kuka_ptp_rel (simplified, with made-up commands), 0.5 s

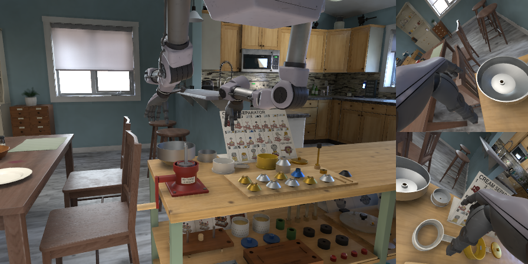R joints -1 -2 97 -21 -65 33, 469 -309 1017, -1 0 -100, 87 -49 -1, 71, tips 15 -12 123, 26 105 125, 5 43 74, -11 40 66, -27 38 59. L joints 34 -19 55 156 54 -167, 642 -28 1047, 0 0 -100, -100 0 0, 96, tips 15 12 123, 26 -105 124, 5 -106 125, -16 -106 122, -40 -102 103. Torso joints 712. Base. Camera -521 552 1241, 81 -55 -19, -56 -83 0

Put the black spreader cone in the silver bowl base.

R: PTP_REL {A1 0.24, A2 0.19, A3 -0.12, A4 0.12, A5 -0.05, A6 0.01}
R: GRIP(70.6)
L: PTP_REL {A1 0.42, A2 -0.04, A3 -0.57, A4 -0.05, A5 -0.19, A6 0.25}
SET_base({forward 11.7, left -7.9, turn_left -2.18})
